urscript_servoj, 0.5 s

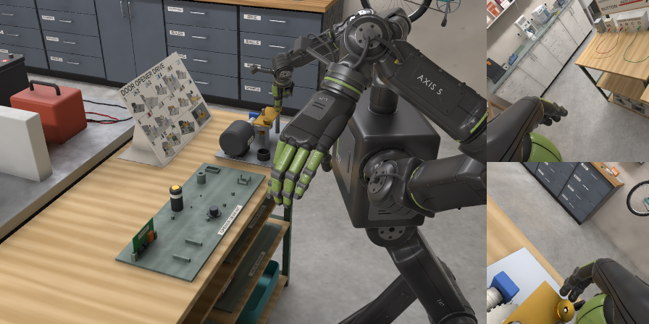R joints 40 122 -73 108 65 -60 107, 186 -689 124, 3 1 -100, -16 -99 -1, 31, tips 14 24 124, 24 70 125, 6 70 125, -10 42 57, -22 41 52. L joints 28 130 19 104 111 -102 54, 270 415 508, 0 1 -100, -77 -64 -1, 96, tips 15 12 123, 21 -106 124, 4 -106 125, -13 -107 122, -28 -104 102. Torso joints 449. Base. Camera 385 1085 939, -3 -86 -51, -100 5 -1
servoj([0.7057, 2.1353, -1.2657, 1.8787, 1.1402, -1.0552, 1.8600]) # right
rq_move(172) # right
set_thumb([0.014, 0.024, 0.124]) # right
set_index([0.024, 0.070, 0.125]) # right
set_middle([0.006, 0.070, 0.125]) # right
set_ring([-0.010, 0.042, 0.057]) # right
set_little([-0.022, 0.041, 0.052]) # right
servoj([0.4925, 2.2602, 0.3338, 1.8177, 1.9309, -1.7786, 0.9359]) # left
rq_move(0) # left
set_thumb([0.015, 0.012, 0.123]) # left
set_index([0.021, -0.106, 0.124]) # left
set_middle([0.004, -0.106, 0.125]) # left
set_ring([-0.013, -0.107, 0.122]) # left
set_little([-0.028, -0.104, 0.102]) # left
set_torso([0.449])
set_base([0.000, 0.000, 0.0000])

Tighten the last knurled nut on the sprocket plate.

servoj([0.6834, 2.2819, -1.4592, 1.8485, 1.3324, -0.3337, 0.9920]) # right
rq_move(168) # right
set_thumb([0.014, 0.023, 0.124]) # right
set_ring([-0.010, 0.041, 0.065]) # right
set_little([-0.021, 0.039, 0.059]) # right
set_base([0.000, 0.000, -0.0003])
